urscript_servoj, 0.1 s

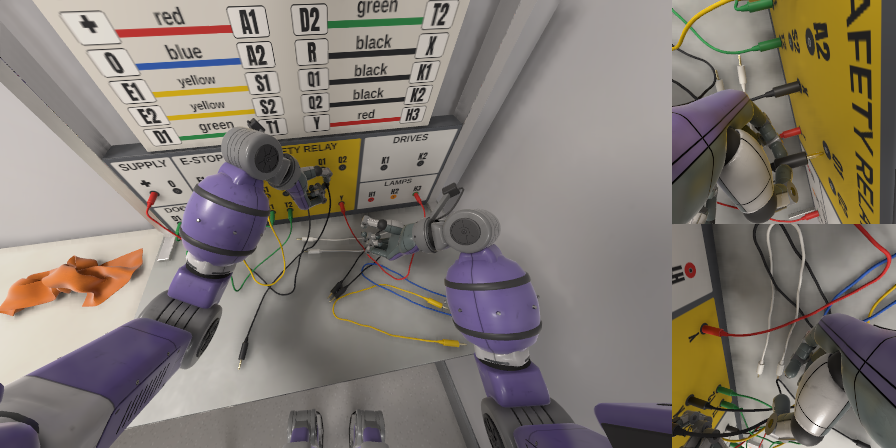R joints 23 13 -4 120 53 -88 131, 438 -52 956, 35 93 -8, 5 -11 -99, 11, tips 17 29 107, 17 65 107, 7 43 74, -10 40 66. L joints 49 11 -21 108 36 -96 157, 540 15 1002, 54 -78 -31, 9 -31 95, 1, tips 17 -35 107, 19 -56 108, 7 -45 62, -11 -44 56. Torso joints 479. Base. Head 0 52. Camera 137 0 1363, 62 0 -79, 0 -100 0
servoj([0.4050, 0.2348, -0.0717, 2.1002, 0.9220, -1.5400, 2.2788]) # right
rq_move(227) # right
set_thumb([0.017, 0.029, 0.107]) # right
set_index([0.017, 0.065, 0.107]) # right
set_middle([0.007, 0.043, 0.074]) # right
set_ring([-0.010, 0.040, 0.066]) # right
servoj([0.8621, 0.1869, -0.3727, 1.8837, 0.6296, -1.6748, 2.7325]) # left
rq_move(253) # left
set_thumb([0.017, -0.035, 0.107]) # left
set_index([0.019, -0.056, 0.108]) # left
set_middle([0.007, -0.045, 0.062]) # left
set_ring([-0.011, -0.044, 0.056]) # left
set_torso([0.479])
set_base([0.000, 0.000, 0.0000])
set_head([-0.0005, 0.9075])

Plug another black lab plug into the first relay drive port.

rq_move(226) # right
set_thumb([0.018, 0.028, 0.107]) # right
set_index([0.018, 0.066, 0.108]) # right
servoj([0.8625, 0.1876, -0.3713, 1.8780, 0.6307, -1.6713, 2.7284]) # left
rq_move(255) # left
set_thumb([0.019, -0.045, 0.101]) # left
set_index([0.021, -0.046, 0.103]) # left
set_ring([-0.010, -0.043, 0.055]) # left
